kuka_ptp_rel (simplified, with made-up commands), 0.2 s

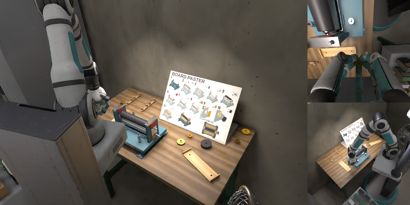R joints -29 21 131 0 27 -76, 402 194 164, 1 0 -100, -26 97 0, 20, tips 0 -17 147, 16 -5 146, 11 15 147, -10 15 147, -16 -6 147. Torso joints 774. Base. Camera -377 -472 841, 76 34 -56, 35 -93 -9

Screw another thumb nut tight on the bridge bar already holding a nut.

PTP_REL {A1 2.81, A2 -2.93, A3 0.06, A4 0.38, A5 3.33, A6 -21.70}
GRIP(5.0)
